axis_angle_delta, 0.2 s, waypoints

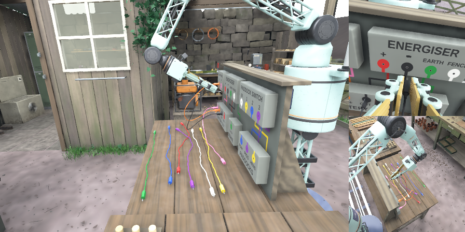R 584 116 300, -86 2 -50, 1 100 1, 13. Camera 757 1141 494, 2 -95 -32, -100 -1 -4

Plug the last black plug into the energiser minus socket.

position: -1.5 -0.1 0.0; rotation: -0.48 0.12 0.87 0.8; gripper: 0.0
